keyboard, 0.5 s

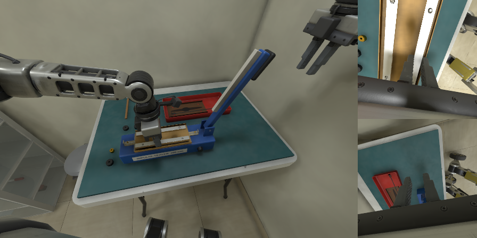R 358 174 361, 0 100 0, 19 0 -98, 24. L -72 388 262, 9 99 -5, 18 -7 -98, 15. Base. Head 9 47. Camera 498, 0 73 68, 100 0 0

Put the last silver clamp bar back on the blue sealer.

L> f4 k1 x3
